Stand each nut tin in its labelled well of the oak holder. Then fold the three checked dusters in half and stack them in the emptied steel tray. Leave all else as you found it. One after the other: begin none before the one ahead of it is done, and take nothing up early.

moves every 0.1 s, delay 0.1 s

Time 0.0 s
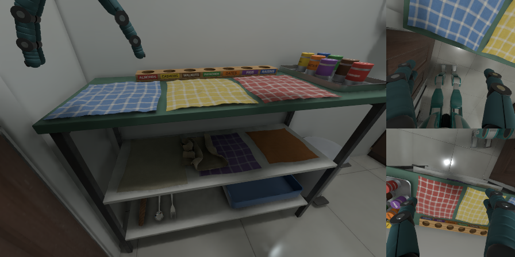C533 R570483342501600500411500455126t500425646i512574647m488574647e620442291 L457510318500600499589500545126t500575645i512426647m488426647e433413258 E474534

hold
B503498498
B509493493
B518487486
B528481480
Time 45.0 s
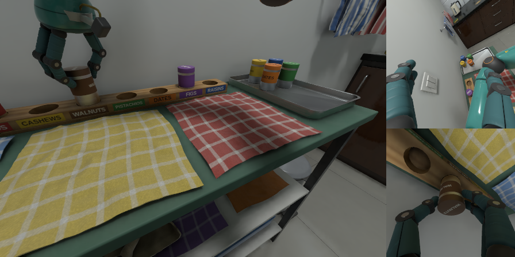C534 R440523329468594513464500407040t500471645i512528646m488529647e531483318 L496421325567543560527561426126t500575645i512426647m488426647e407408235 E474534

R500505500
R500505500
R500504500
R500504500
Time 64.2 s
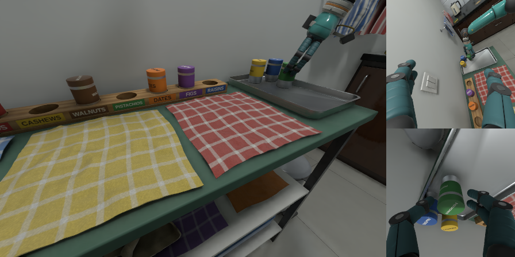C534 R581529377470594516453500412063t500459645i512540646m488539647e619468296 L496421325567543560527561426126t500575645i512426647m488426647e407408235 E474534

R499500500
Rt500504500i500496500m500496500
Rt500505500i500495500m500495500
Rt500505500i500495500m500495500
Rt500505500i500495500m500495500
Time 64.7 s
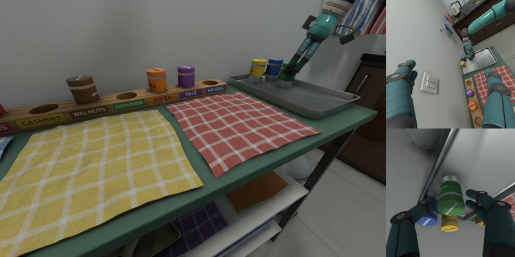C534 R581529377470594516452500412055t500463645i512536646m488536647e619468296 L496421325567543560527561426126t500575645i512426647m488426647e407408235 E474534

Rt500505500i500495500m500495500
Rt500505500i500495500m500495500
Rt500505500i500495500m500495500
Rt500505500i500495500m500495500
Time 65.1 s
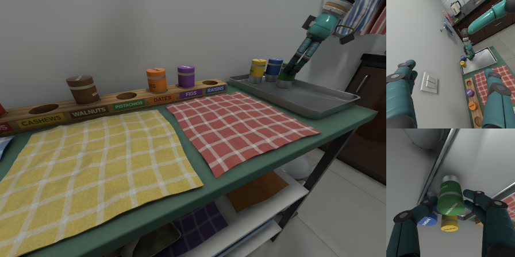C534 R581529377470594516453500412044t500469646i512530647m488530647e619468296 L496421325567543560527561426126t500575645i512426647m488426647e407408235 E474534

Rt500501500i500495500m500495500
Rt500504499i500498499m500497499
Rt500510497i500494498m500493498
Rt500517495i500490497m500489497
Rt500517495i500488497m500488497
Rt500517495m500487496
Rm500487497
R500498500
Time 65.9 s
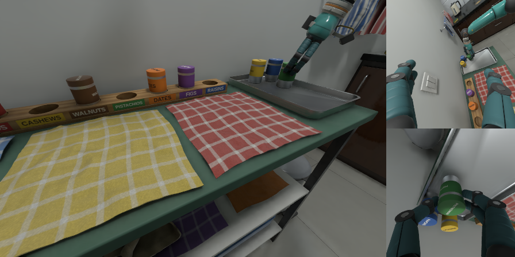C534 R581529377470594516453500412040t500471645i512528646m488528646e619468296 L496421325567543560527561426126t500575645i512426647m488426647e407408235 E474534

R500493500
R500485500
R499476500
R497470498
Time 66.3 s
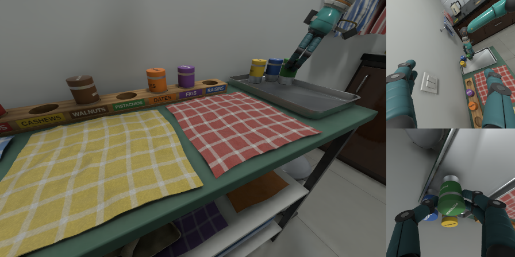C534 R581523377470594516453500412040t500471645i512528646m488528646e619465296 L496421325567543560527561426126t500575645i512426647m488426647e407408235 E474534

R491472495
R483479492500499501500
R474489488
R468496486500499500500
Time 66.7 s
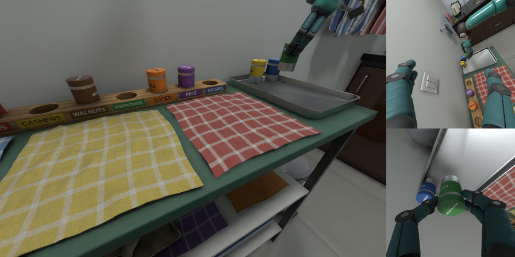C534 R574514374469594516453500412040t500471645i512528646m488528646e620460295 L496421325567543560527561426126t500575645i512426647m488426647e407408235 E474534

R465499484500499500500
R463499484
R464499484500499500500
R464500484500498500500
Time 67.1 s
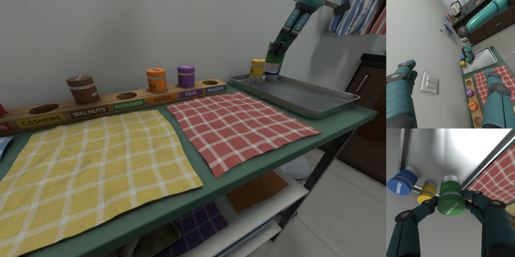C534 R556513366470594516455500411040t500471645i512528646m488528646e619460296 L496421325567543560527561426126t500575645i512426647m488426647e407408235 E474534

R464500484
R464500484500499501500
R464500483500499501500
R464500483
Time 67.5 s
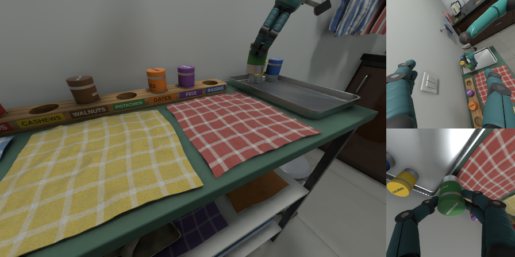C534 R542514359469594515456500410040t500471645i512528646m488528646e615464300 L496421325567543560527561426126t500575645i512426647m488426647e407408235 E474534

R464499484500498500500
R464500484
R463500484
R463500483499499500500
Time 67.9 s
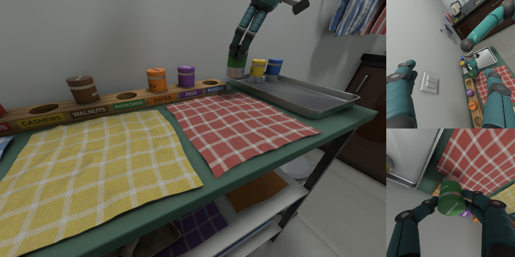C534 R526514352469594515458500409040t500471645i512528646m488528646e608470306 L496421325567543560527561426126t500575645i512426647m488426647e407408235 E474534

R464499483
R464500484500498501500
R464500483
R464500483500499500500
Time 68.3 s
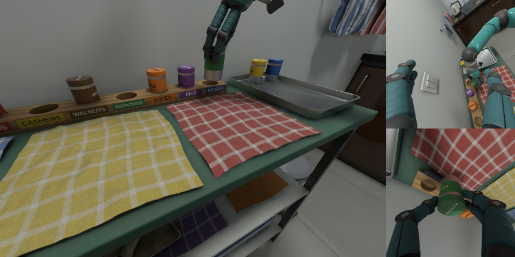C534 R511514345468594514460500409040t500471645i512528646m488528647e598475313 L496421325567543560527561426126t500575645i512426647m488426647e407408235 E474534

R464499484500499500500
R464500484500499500500
R464500483500499500500
R464500483500499500500
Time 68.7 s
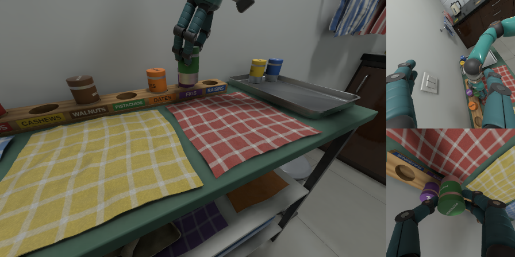C534 R495514338468594514461500408040t500471645i512528646m488528646e584479318 L496421325567543560527561426126t500575645i512426647m488426647e407408235 E474534

R464499484500499500500
R464499484500498500500
R464500483
R465500485500499501500
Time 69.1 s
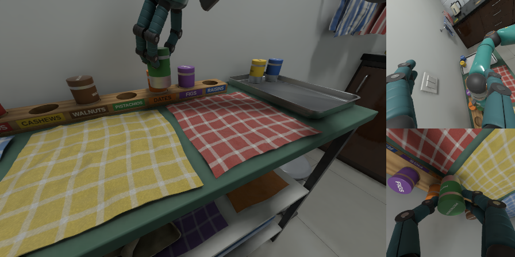C534 R479514330468594513463500407040t500471645i512528646m488528647e569481322 L496421325567543560527561426126t500575645i512426647m488426647e407408235 E474534

R466500492
R469501501500499500500
R472503513
R475504522
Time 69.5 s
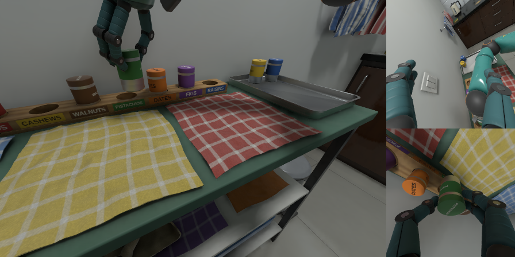C534 R465514331468594513464500407040t500471645i512528646m488528647e555482323 L496421325567543560527561426126t500575645i512426647m488426647e407408235 E474534

R480506522
R486509518
R493511511
R498510504
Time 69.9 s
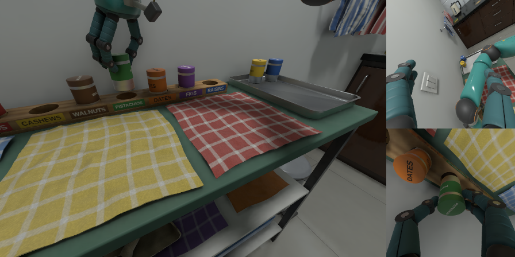C534 R459518339468594512464500407040t500471645i512528646m488528647e549482322 L496421325567543560527561426126t500575645i512426647m488426647e407408235 E474534

R500506500
hold
R500500500
hold
hold
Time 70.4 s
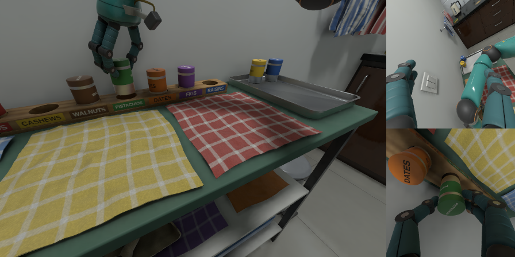C534 R458520339468594513464500407040t500471645i512528646m488528647e549483322 L496421325567543560527561426126t500575645i512426647m488426647e407408235 E474534

R500501500
R500503500
R500504500500500499500
R500505500
R500505500
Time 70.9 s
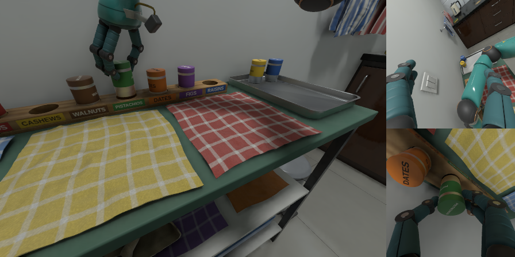C534 R458521339468594513464500407040t500471645i512528646m488528647e549484322 L496421325567543560527561426126t500575645i512426647m488426647e407408235 E474534

R500505500
R500505500
R500505499
R500505499
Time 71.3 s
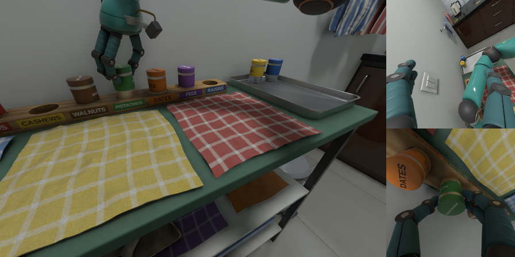C534 R458524339468594513464500407040t500471645i512528646m488528647e549485321 L496421325567543560527561426126t500575645i512426647m488426647e407408235 E474534

R500505500
R500506500
R500505500
R500505500
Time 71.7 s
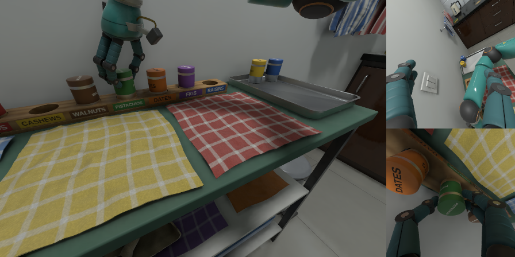C534 R458526339468594513464500407040t500471645i512528646m488528647e549486321 L496421325567543560527561426126t500575645i512426647m488426647e407408235 E474534

R500505500
R500505500
R500505500
R500500500
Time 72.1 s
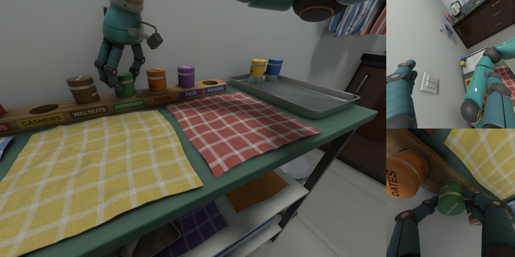C534 R458528339468594513464500407040t500471645i512528646m488528646e549487321 L496421325567543560527561426126t500575645i512426647m488426647e407408235 E474534

hold
hold
hold
hold
hold
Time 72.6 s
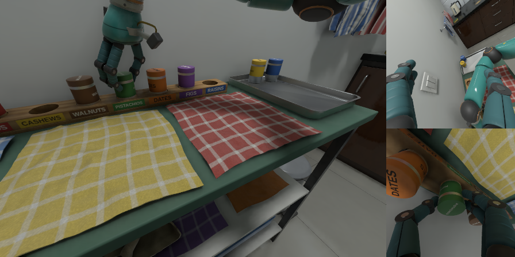C534 R458528339468594512464500407041t500470645i512529646m488529646e549487321 L496421325567543560527561426126t500575645i512426647m488426647e407408235 E474534

Rt500514497i500490498m500489497
Rt500506499i500496499m500495499
Rt500499500i500501500m500501500
Rt500498500i500502500m500502500
Rt500497500i500503500m500503500
Rt500497500i500504500m500504500
Rt500491500i500509500m500509500
hold
Rm500506500
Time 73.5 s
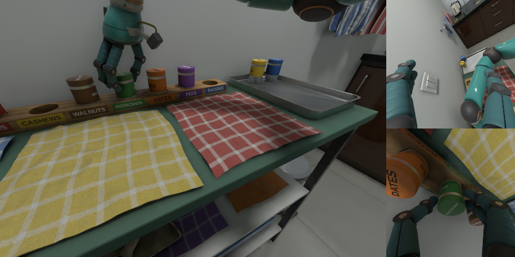C534 R458528339468594513464500407055t500463645i512535646m488536647e549487321 L496421325567543560527561426126t500575645i512426647m488426647e407408235 E474534

Rt500497500
hold
hold
R500493500
R501485500
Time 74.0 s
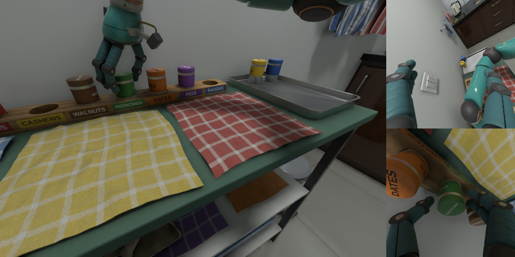C534 R458527339468594512464500407063t500459645i512539646m488539647e549486321 L496421325567543560527561426126t500575645i512426647m488426647e407408235 E474534

R502475500
R505471500
R514474502500502500500
R524483505499503500500
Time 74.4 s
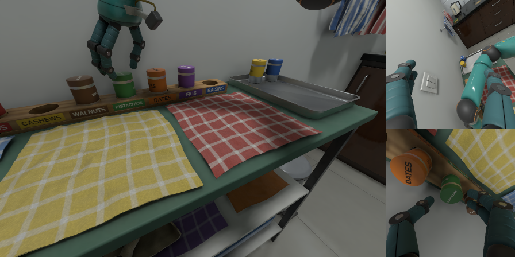C534 R460517339468594513464500407063t500459645i512539646m488540647e551481323 L496421325567543560527561426126t500575645i512426647m488426647e407408235 E474534

R533491506499504500500
R538496507500504500500
R540498507500504500500
R541498507500504500500
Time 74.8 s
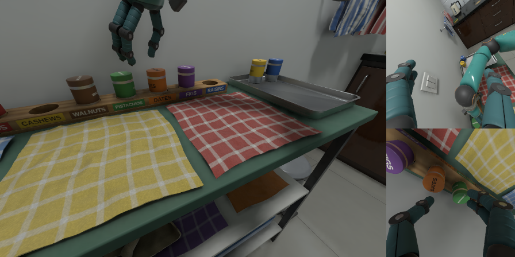C534 R475513342469594515458500409063t500459645i512539646m488540647e566480323 L496421325567543560527561426126t500575645i512426647m488426647e407408235 E474534

R541498507500504500500
R541498508500504500500
R540498508499504500500
R540498507499504500500
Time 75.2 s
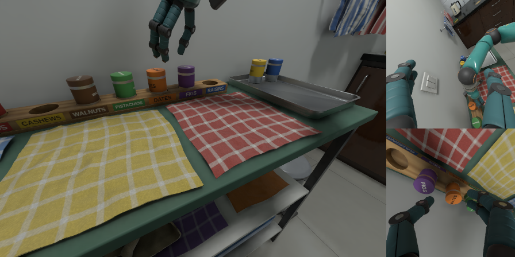C534 R493512345470594517452500412063t500459645i512539646m488540647e582478319 L496421325567543560527561426126t500575645i512426647m488426647e407408235 E474534

R541498507500504500500
R541498507500504499500
R539499510500504499500
R537499514500502500500
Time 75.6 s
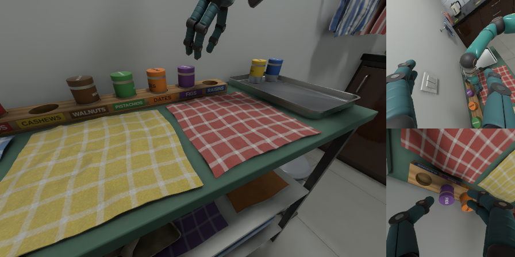C534 R511511348471594518447500415063t500459645i512539646m488540647e597474313 L496421325567543560527561426126t500575645i512426647m488426647e407408235 E474534

R535500519500499500500
R533501524500496500500
R531502527500495500500
R530502528500495500500
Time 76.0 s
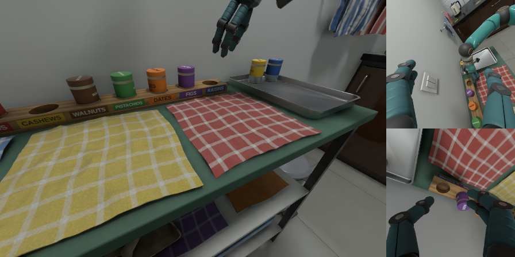C534 R526511357470594517449500414063t500459645i512539646m488540647e606471308 L496421325567543560527561426126t500575645i512426647m488426647e407408235 E474534

R530502529500495500500
R530502529500494500500
R530502528500494499500
R530502528501495499500
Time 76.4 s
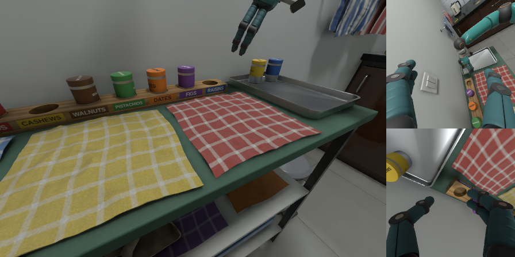C534 R539512370469594514457499410063t500459645i512539646m488540647e607471308 L496421325567543560527561426126t500575645i512426647m488426647e407408235 E474534

R529502528501495500500
R530502528500494500500
R529503528500494500500
R527505527500495499500
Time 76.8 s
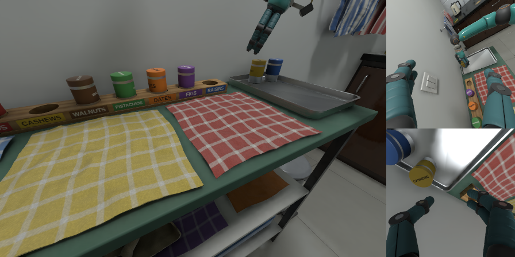C534 R552513382467594511465499406063t500459645i512539646m488540647e603471310 L496421325567543561527561426126t500575645i512426647m488426647e407408235 E474534

R522513521501496499500
R516520515501497499500
R509527508
R503529503
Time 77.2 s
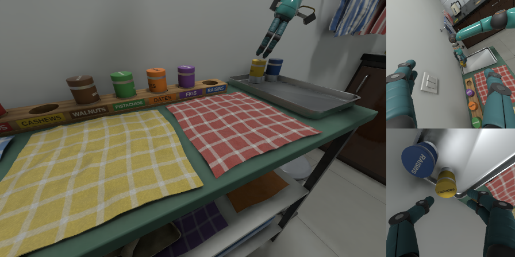C534 R560519391467594510470500404063t500459645i512539646m488540647e598474313 L496421325567543560527561426126t500575645i512426647m488426647e407408235 E474534

R501524500
R500515500
R500507500
hold
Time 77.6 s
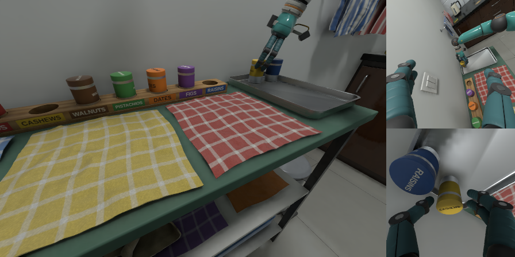C534 R561528391468594510470500405063t500459645i512539646m488540647e598477313 L496421325567543560527561426126t500575645i512426647m488426647e407408235 E474534

hold
R500500500
Rt500504500i500496500m500496500
R499500502t500505500i500495500m500495500
R498500503500500501500t500505500m500495500
